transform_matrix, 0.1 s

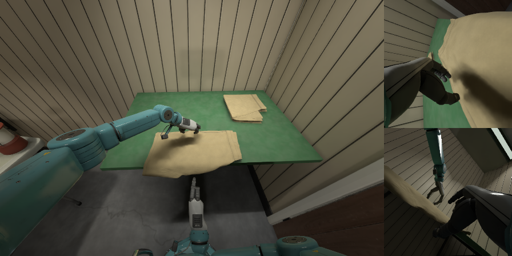R 349 -10 -4, 91 0 -42, 42 -1 91, 54, tips 15 -1 125, 15 94 126, 6 43 74. L 632 14 53, 42 2 -91, -4 100 0, 47, tips 15 -16 124, 21 -78 125, 4 -78 125. Base. Head 0 45. Camera 150 0 563, 71 0 -71, 0 -100 0
right matrix: 0.000 0.417 0.909 0.349 1.000 -0.006 0.003 -0.010 0.007 0.909 -0.417 -0.004; gripper: 0.054; thumb: 0.015 -0.001 0.125; index: 0.015 0.094 0.126; middle: 0.006 0.043 0.074
left matrix: -0.907 -0.038 0.420 0.632 -0.034 0.999 0.017 0.014 -0.421 0.001 -0.907 0.053; gripper: 0.047; thumb: 0.015 -0.016 0.124; index: 0.021 -0.078 0.125; middle: 0.004 -0.078 0.125
base: 0.000 0.000 0.000
head: -0.002 0.786

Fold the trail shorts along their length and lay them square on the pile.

right matrix: 0.000 0.419 0.908 0.349 1.000 -0.006 0.003 -0.010 0.007 0.908 -0.419 -0.004; index: 0.015 0.094 0.125
left matrix: -0.907 -0.039 0.420 0.632 -0.035 0.999 0.017 0.014 -0.421 0.000 -0.907 0.054; gripper: 0.050; thumb: 0.015 -0.009 0.125; index: 0.020 -0.087 0.126; middle: 0.004 -0.066 0.118
head: -0.004 0.786
